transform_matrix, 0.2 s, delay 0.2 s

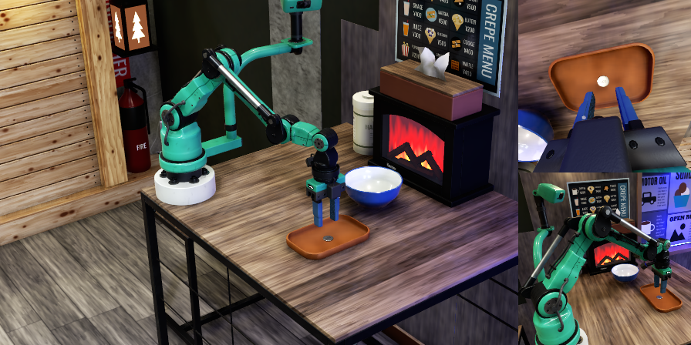R 389 123 806, 0 0 -100, 0 -100 0, 31. Camera 1651 -854 1694, -76 49 -44, 56 83 -4
matrix: 1.000 0.000 0.000 0.389 0.000 -1.000 0.002 0.123 0.000 -0.002 -1.000 0.806; gripper: 0.031

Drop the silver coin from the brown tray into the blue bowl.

matrix: 1.000 0.001 0.002 0.390 0.001 -1.000 0.001 0.123 0.002 -0.001 -1.000 0.798
